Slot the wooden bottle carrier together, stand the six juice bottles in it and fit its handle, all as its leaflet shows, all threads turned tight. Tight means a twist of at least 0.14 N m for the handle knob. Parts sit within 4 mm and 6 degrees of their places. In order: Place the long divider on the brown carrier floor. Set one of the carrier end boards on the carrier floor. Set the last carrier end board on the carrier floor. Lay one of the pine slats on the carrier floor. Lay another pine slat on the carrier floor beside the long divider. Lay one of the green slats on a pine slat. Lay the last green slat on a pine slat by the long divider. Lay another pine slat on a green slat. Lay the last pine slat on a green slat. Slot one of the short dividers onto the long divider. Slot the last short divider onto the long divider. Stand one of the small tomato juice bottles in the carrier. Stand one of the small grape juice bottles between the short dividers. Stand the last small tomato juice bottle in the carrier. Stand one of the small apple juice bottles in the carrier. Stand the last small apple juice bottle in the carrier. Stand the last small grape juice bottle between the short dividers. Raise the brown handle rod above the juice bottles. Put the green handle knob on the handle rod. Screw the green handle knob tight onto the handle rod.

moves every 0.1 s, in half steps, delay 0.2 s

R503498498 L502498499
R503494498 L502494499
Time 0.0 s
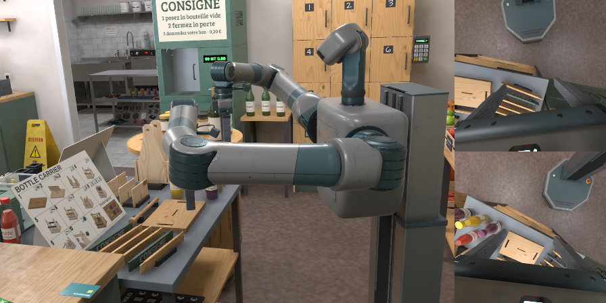C516 R495609653500600500509500400128e546557719 L468626566500600500509500400128e481571482

R503482498e497484499 L502482499e499486503
R502464499e497466499 L503464498e500468500
R502446499e497448499 L503446498e500450500
R503432498e497438499 L503432498e501438502
R503426498e496434498 L502428496e499434503
R502426496e496432498 L501426497e499434503
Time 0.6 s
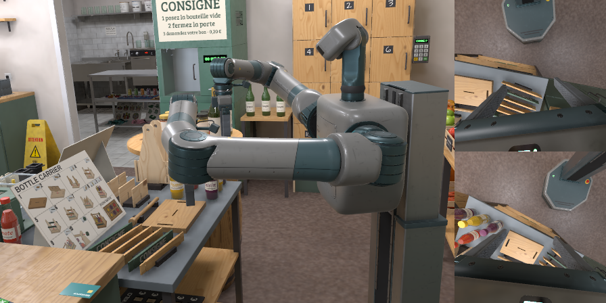C516 R495603653500600500509500400128e546550719 L468621566500600500509500400128e481564482

R501430497e497434499 L502432499e499438503
R501434497e497436499 L502434499e499438503
R502436499e499436498 L503436498e499440503
R503440498e499440498 L503440498e499442503
R503450498e500446500 L503450498e498452501
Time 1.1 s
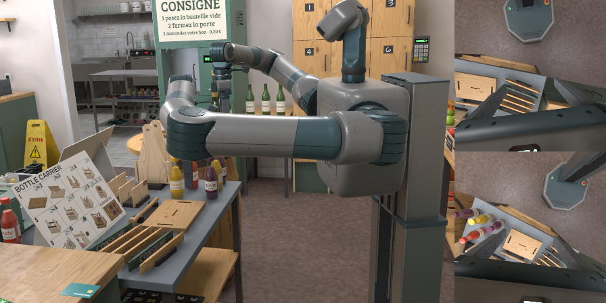C516 R495589653500600500509500400128e546537719 L468607566500600500509500400128e481551483

R503466498e498460501 L503468498e498466501
hold
hold
hold
hold
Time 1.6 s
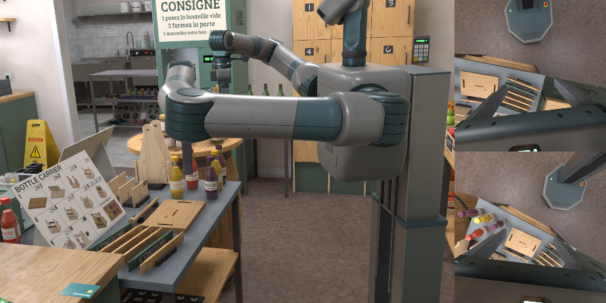C516 R495582653500600500509500400128e546530719 L468600566500600500509500400128e481544482

hold
B501499500
B508494501
B519486502
B531476504
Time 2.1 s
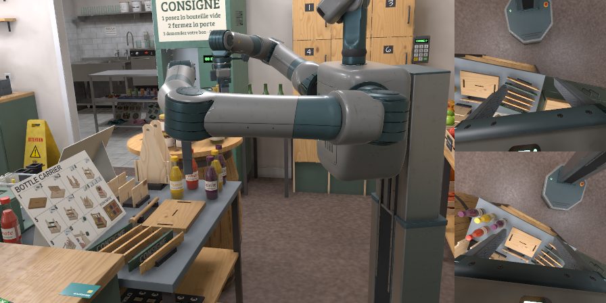C516 R494582654500600500509500400128e545530720 L468599566500600500509500400128e480544483

B540469505
B546465506
B549463506
L507494496 B547464506
B542468505
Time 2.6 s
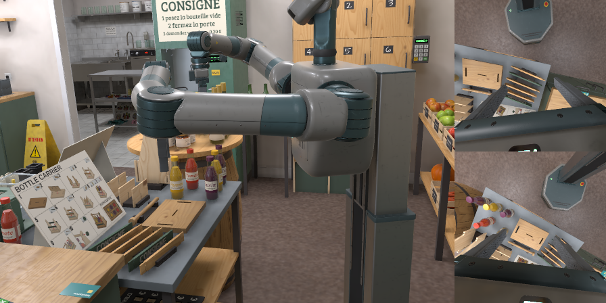C516 R469583666500600500511500401128e520530733 L444600578501600500511500401128e459544495

B534474504
B525482503
B513491502
hold
hold
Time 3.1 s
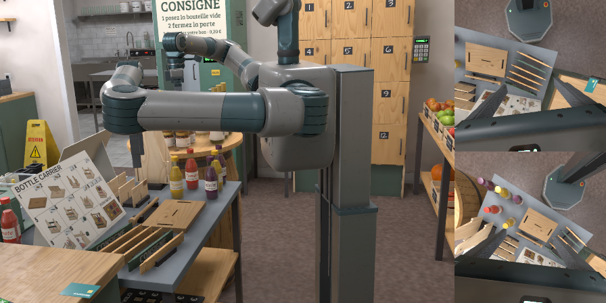C516 R450582675501600500512500401128e500530742 L427600586501600500512500401128e443544503

hold
hold
hold
hold
hold
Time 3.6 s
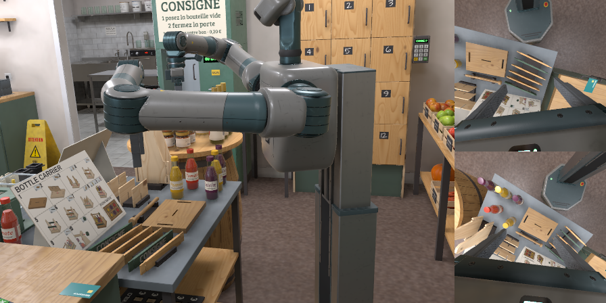C516 R451582675500600500512500401128e500530742 L428599586500600500512500401128e443544503

hold
hold
hold
hold
R489510504500510500460
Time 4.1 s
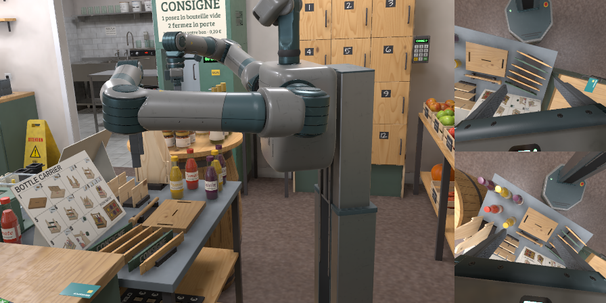C516 R451582674500600500512500401128e500530742 L428599586500600500512500401128e443544503

R475520508500520500460e486516499
R456534517500534500460
R442544523500542500460
R434552526501548502460
R430554528501550502472
